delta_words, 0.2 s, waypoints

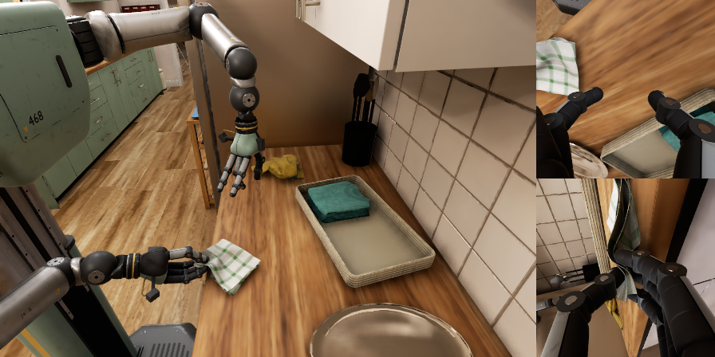R -199 588 505, 91 30 28, -28 96 -8, 1, tips 0 -9 146, 23 -1 145, 0 9 149, -23 2 146. L -72 456 693, -1 99 -11, 57 10 82, 48, tips 0 34 145, 23 -101 130, 0 -32 147, -23 -101 131. Base. Camera 1524, -2 55 84, 100 4 0

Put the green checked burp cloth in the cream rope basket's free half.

R up 1 tipaway 0 close 1t500512494i500500500m500489496r500497498 L away 1 close 1t500500500i500499499m500500500r500497497 B500500500
